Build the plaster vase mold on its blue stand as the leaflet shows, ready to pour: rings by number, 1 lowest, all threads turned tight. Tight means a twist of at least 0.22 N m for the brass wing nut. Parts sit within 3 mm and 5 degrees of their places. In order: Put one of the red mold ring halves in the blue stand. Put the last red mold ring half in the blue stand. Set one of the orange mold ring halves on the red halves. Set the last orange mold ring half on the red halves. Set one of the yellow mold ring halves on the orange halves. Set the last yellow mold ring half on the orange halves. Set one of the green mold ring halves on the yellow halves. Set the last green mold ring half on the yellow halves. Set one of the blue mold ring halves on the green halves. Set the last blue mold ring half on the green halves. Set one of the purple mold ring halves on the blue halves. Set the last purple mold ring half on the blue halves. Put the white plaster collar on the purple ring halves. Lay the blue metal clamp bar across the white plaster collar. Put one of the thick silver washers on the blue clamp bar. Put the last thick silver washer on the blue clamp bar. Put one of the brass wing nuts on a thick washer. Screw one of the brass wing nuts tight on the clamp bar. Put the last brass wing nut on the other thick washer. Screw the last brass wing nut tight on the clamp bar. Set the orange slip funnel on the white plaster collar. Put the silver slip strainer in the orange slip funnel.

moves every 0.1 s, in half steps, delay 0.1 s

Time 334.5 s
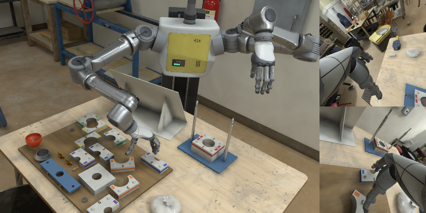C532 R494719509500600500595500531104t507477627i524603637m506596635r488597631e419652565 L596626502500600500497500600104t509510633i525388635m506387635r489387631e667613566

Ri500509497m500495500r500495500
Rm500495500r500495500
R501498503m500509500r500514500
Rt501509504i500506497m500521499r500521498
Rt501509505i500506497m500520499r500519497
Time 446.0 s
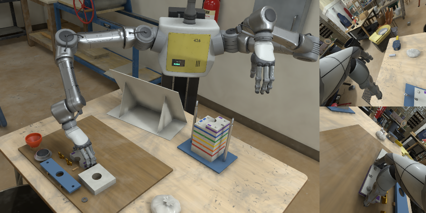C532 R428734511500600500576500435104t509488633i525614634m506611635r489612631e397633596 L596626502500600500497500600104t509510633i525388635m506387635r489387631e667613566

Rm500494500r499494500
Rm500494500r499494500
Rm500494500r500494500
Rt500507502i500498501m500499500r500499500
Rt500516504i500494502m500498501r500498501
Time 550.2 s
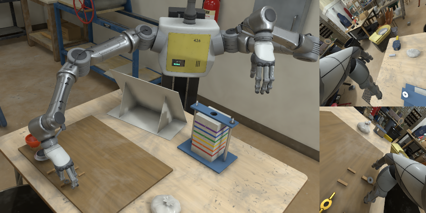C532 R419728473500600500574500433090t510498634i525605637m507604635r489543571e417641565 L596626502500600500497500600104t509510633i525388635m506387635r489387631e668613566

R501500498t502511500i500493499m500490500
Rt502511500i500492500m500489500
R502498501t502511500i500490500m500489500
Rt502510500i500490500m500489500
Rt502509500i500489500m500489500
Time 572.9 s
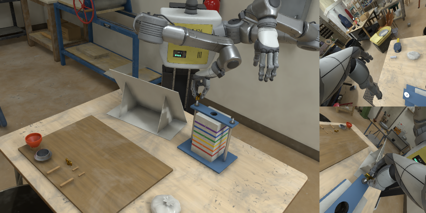C532 R555671553501600500412500548007t516537635i527562636m507559635r489547560e498593540 L596613502500600500497500600104t509510633i525388635m506387635r489387631e667600567

R495498502t496517494
R493498501t496517494
Rt496517494
R496500503t496517494
Rt496517494
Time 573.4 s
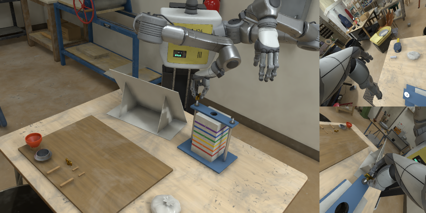C532 R554671552501600500412500548007t516537635i527562636m507559635r489547560e498593540 L596613502500600500497500600104t509510633i525388635m506387635r489387631e667600566

Rt496517495
Rt496517495
R497502501t496517494
R496504500t496517494
R496508500t496517494
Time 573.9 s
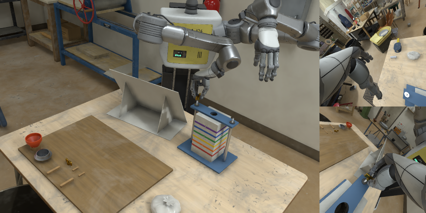C532 R554672552501600500412500548007t516537635i527562636m507559635r489547560e498593539 L597613502500600500497500600104t509510633i525388635m506387635r489387631e667600566

R496508500t496517494
R497508501t496517494
R498508504t496517494
R498510504t496517494
R497510501t496517495
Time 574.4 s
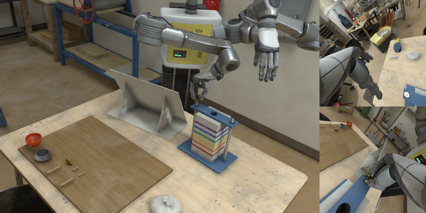C532 R554674552501600500412500548007t516537635i527562636m507559635r489547560e498595539 L596613502500600500497500600104t509510633i525388635m506387635r489387631e667600566

R497508501t496517494
R497508501t496517494
R497510501t496517494
R497510501t496517495i496487495
Rt496517495
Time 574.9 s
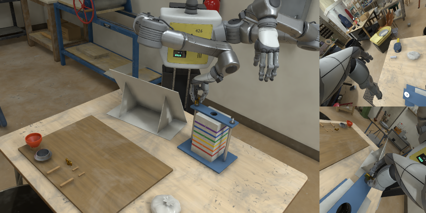C532 R554677552501600500412500548007t516537635i527562636m507559635r489547560e498598539 L597613502500600500497500600104t509510633i525388635m506387635r489387631e667600566

Rt496518494
Rt497521493i497486495m500496498
Rt497523492i497485494m500495498
R497500501500506500500t497524491m500494497
R497500501500534500500t497523491e494498499
R497500501498566499500t497523492i496485494
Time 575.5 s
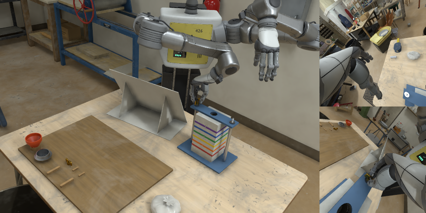C532 R554678552500600500417500556007t516537635i526562636m508558635r489547560e497597538 L597613502500600500497500600104t509510633i525388635m506387635r489387631e667600566

R498500499498584499500t497523492m499495498
R497500501500588500500t497523492e451502496
R497500501500588500500t497524492
R497500501501588498500t497524492e437494501
R496500500501588498500t497524492
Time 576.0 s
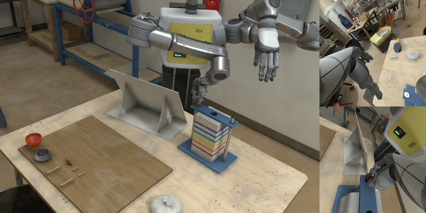C532 R554678552500600499479501598007t516536635i525562636m507558635r489547560e484596538 L597613502500600500497500600104t509510633i525388635m506387635r489387631e667600566

R496500500501588498500t497524491e429486509
R496500500501588498500t497524491
R496500500501582498500t497518494i498488496m500497499e437474516
R496498505501552498500t499506499i500496499m500499500
R495498506501520498500t500499500i499500500m500500499
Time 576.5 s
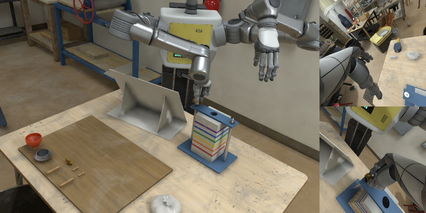C532 R554678551500600499546501589008t516536635i525562636m507558635r489547560e469589542 L596613502500600500497500600104t509510633i525388635m506387635r489387631e668600567

R496498509i500501500m500500499
R496498509t500500499m500501500
R495496511i500502500m500502501
R495496511t500499499i500504499m500504500
R498494510t500498499i500506500m500510500r500499503
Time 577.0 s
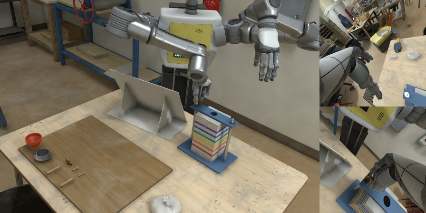C532 R554677553500600500548500588016t515530635i525565636m507561635r489547560e468589542 L596613502500600500497500600104t509510633i525388635m506387635r489387631e668600567

R500494509t500497499i500508500m500512500r500499506
R500496509t499494498i500509500m500512500r500499506
R499496506t499492498i500510499m500510500r500499506
Rt499491498i500509500m500509500r500498505
R498498504t499496500
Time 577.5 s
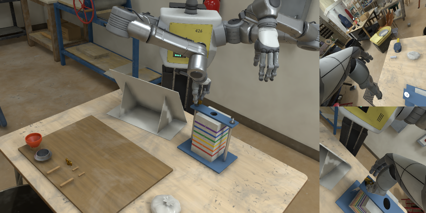C532 R554677554500600500548500588042t514520633i525579635m507578635r490544569e468589542 L596613502500600500497500600104t509510633i525388635m506387635r489387631e668600567

Rt500500501
Rr500500501
R496498505t500502501
R487498514500498500500
R479498525500494500500
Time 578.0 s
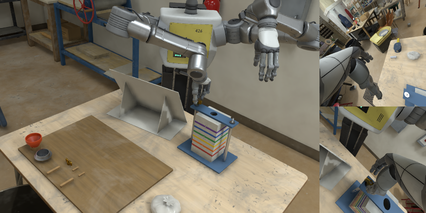C532 R553677555500600500547500588044t514520634i525581636m507581635r489544571e467588542 L597613502500600500497500600104t509510633i525388635m506387635r489387631e668600567

R484500534500490500500
R495500538500490500500e512496499
R510498536500490500500
R521498530500490500500
R529500518500490500500t501505499
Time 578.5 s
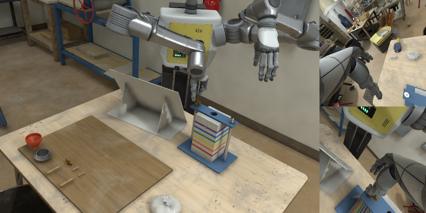C532 R553677563500600500539501592048t513517635i525581636m507581635r489544571e470587542 L596613502500600500497500600104t509510633i525388635m506387635r489387631e668600567

R531500504500490500500t501506499
R530500488500490500500
R525498476501490498500e528518491
R511500468501490498500
R498500466500490500500t499497501
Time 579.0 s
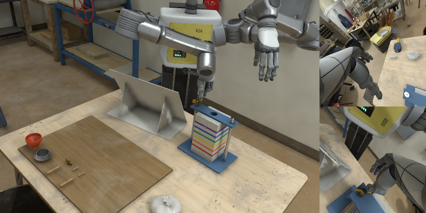C532 R560677560500600500531500595039t515526633i525581636m507581635r489544571e477590540 L597613502500600500497500600104t509510633i525388635m506387635r489387631e668600567

R482500469500490500500t499495501
R470500475500490500500t499494501
R462500486498490499500t499493501
R460500501498490499500t499494500e476498504
R461498517500490500500
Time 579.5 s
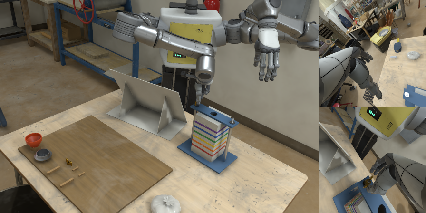C532 R553677554501600500522500598045t513519634i525581636m507581635r489544571e473592540 L596613502500600500497500600104t509510633i525388635m506387635r489387631e668600567

R469498527499490502500
R481498535499492502500t500501500
R495498538500492500500t500503500
R510498536502490501500t501505500
R519500529502490501500t501507500e534502494
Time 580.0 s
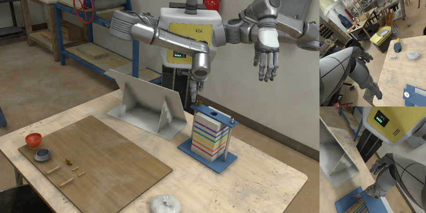C532 R550677562500600500513500599050t513515634i525581636m507581635r489544571e472591541 L596613502500600500497500600104t509510633i525388635m506387635r489387631e668600567

R529500518500490500500t501508500
R538500505501490498500t501507500
R534500489501490498500
R525500476500490500500
R510500469500490500500t500498500
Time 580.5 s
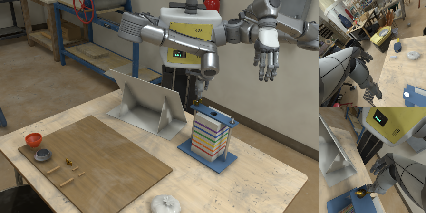C532 R557677562500600500505500600039t515526634i525581636m507581635r489544571e481593539 L597613502500600500497500600104t509510633i525388635m506387635r489387631e668600567

R497500465500490500500t499496500e508510497
R482500467498490499500t499494500
R473500474498490499500t499492500
R461500488500490500500t499493500
R458498500500490500500t499494500
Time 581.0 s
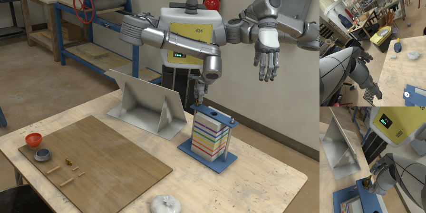C532 R553677554500600500496500600044t514520634i525581636m507581635r489544571e479595539 L597613502500600500497500600104t509510633i525388635m506387635r489387631e668600567

R462498515500490500500
R470498526499492502500e488492503
R482500533499492502500t500502500e496490503
R495500538500490500500t501505500e506494501
R508498535500490500500t501507500
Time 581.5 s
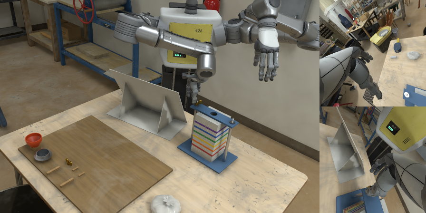C532 R547677560500600500487501599051t513514634i525581636m507581635r489544571e475593540 L596613502500600500497500600104t509510633i525388635m506387635r489387631e668600567

R519498529500490500500t501508500
R531500519500490500500t501507500
R536500504500490500500
R532498489500490500500
R525500476501490498500
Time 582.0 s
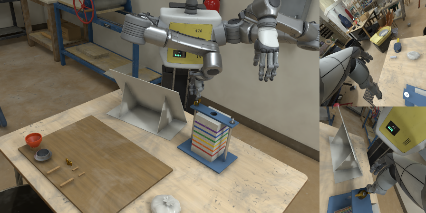C532 R554677563500600499479500598040t514525634i525581636m507581635r489544571e484594539 L597613502500600500497500600104t509510633i525388635m506387635r489387631e668600567

R511500468501490498500t499497500e521510497
R497500465500490500500t499495500
R482500467500490500500t499494501
R473500474500490500500t499493501
R463500485498490499500
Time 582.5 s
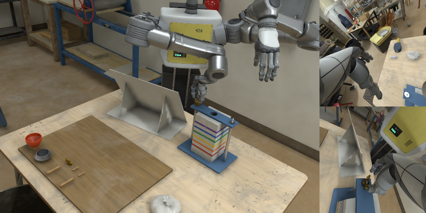C532 R553677555500600500470500595043t514521634i525581636m507581635r489544571e485596538 L597613502500600500497500600104t509510633i525388635m506387635r489387631e668600567

R458500500497490501500t499496500
R462498515499490502500t500499500
R470498526500492500500e488492503
R482498533500492500500t501504500
R494498537500490500500t501506499
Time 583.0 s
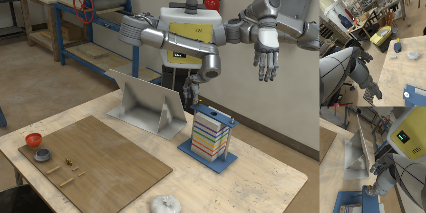C532 R545678558500600499462501592050t513514635i525581636m507581635r489544571e479594539 L596613502500600500497500600104t509510633i525388635m506387635r489387631e668600567

R508498535502490501500t501508499
R521500530502490501500t501508499
R532500517500490500500
R536498504500490500500
R532498489500490500500
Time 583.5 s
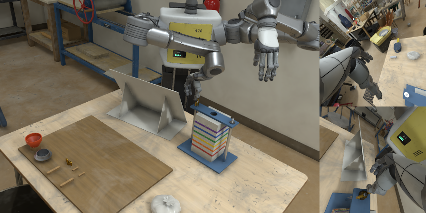C532 R550678563500600500454500589039t515525633i525581636m507581635r489544571e486595538 L596613502500600500497500600104t509510633i525388635m506387635r489387631e668600567

R525500476500490500500t499497501e531506499
R511500468500488500500t499495501e520502501
R498500466498488499500t499493501
R484500468498490499500t499493501
R471500473500492500500t499494501
